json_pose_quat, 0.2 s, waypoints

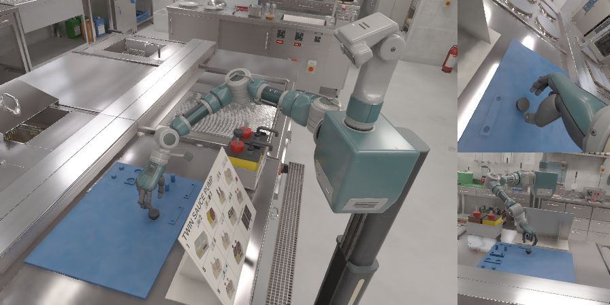R 585 -184 87, -2 0 -100, 55 84 -1, 48, tips 15 15 124, 24 78 125, 6 78 125, -10 40 66, -21 39 60. Base. Camera 475 683 892, -12 -82 -57, -99 10 8
{"arm": {"position": [0.585, -0.184, 0.087], "rotation": [0.008, -0.285, -0.958, 0.002], "gripper": 0.048, "thumb": [0.015, 0.015, 0.124], "index": [0.024, 0.078, 0.125], "middle": [0.006, 0.078, 0.125], "ring": [-0.010, 0.040, 0.066], "little": [-0.021, 0.039, 0.060]}, "base": [0.000, 0.000, 0.000]}

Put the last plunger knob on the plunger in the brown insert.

{"arm": {"position": [0.587, -0.184, 0.072], "rotation": [0.004, -0.286, -0.958, 0.001], "middle": [0.006, 0.079, 0.125], "ring": [-0.010, 0.041, 0.066]}}
